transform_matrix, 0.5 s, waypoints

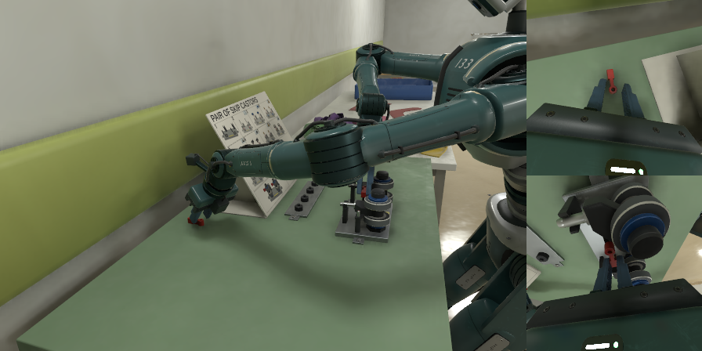R 304 36 927, 0 40 -92, -100 -1 0, 11. L 682 182 878, 56 -28 -78, -46 -89 -1, 30. Base. Camera 213 946 1290, 34 -88 -34, -94 -35 -4
right matrix: 0.012 -1.000 -0.005 0.304 -0.917 -0.013 0.399 0.036 -0.399 -0.001 -0.917 0.927; gripper: 0.011
left matrix: 0.689 -0.460 0.561 0.682 -0.364 -0.888 -0.281 0.182 0.627 -0.011 -0.779 0.878; gripper: 0.030
base: 0.000 0.000 0.000

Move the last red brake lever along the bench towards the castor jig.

right matrix: 0.012 -1.000 -0.006 0.303 -0.916 -0.013 0.400 0.035 -0.400 0.001 -0.917 0.917; gripper: 0.000
left matrix: 0.689 -0.459 0.561 0.682 -0.363 -0.889 -0.280 0.183 0.627 -0.011 -0.779 0.869
